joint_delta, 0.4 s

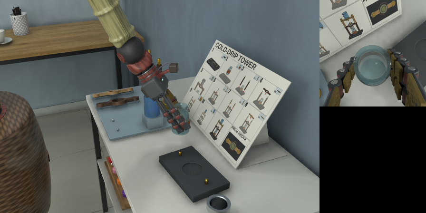R joints 5 4 63 87 -102 19 -47, 608 -141 104, 43 -36 -82, -65 -76 0, 55. Torso joints 247. Base. Camera 83 -908 664, 44 76 -48, 86 -51 -2

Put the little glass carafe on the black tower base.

R589487465537521495464495 B500500500
